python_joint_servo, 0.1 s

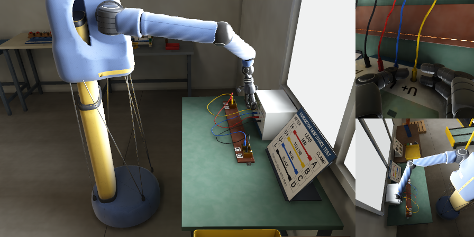R joints 84 19 -120 67 -70 -8 62, 906 -243 96, 7 -30 -95, 18 94 -29, 23, tips 0 -24 159, 15 22 160, -15 22 160. Torso joints 926. Base. Camera 100 -1806 1066, 16 84 -52, 98 -21 -3
arm.servo_j([1.471, 0.325, -2.091, 1.165, -1.217, -0.137, 1.076])
arm.gripper.move(0.023)
arm.move_thumb(0.000, -0.024, 0.159)
arm.move_index(0.015, 0.022, 0.160)
arm.move_middle(-0.015, 0.022, 0.160)
torso.move(0.926)
base.move(0.000, 0.000, 0.000)

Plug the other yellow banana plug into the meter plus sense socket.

arm.servo_j([1.479, 0.327, -2.086, 1.178, -1.227, -0.138, 1.083])
arm.gripper.move(0.024)
arm.move_index(0.015, 0.023, 0.160)
arm.move_middle(-0.015, 0.023, 0.160)
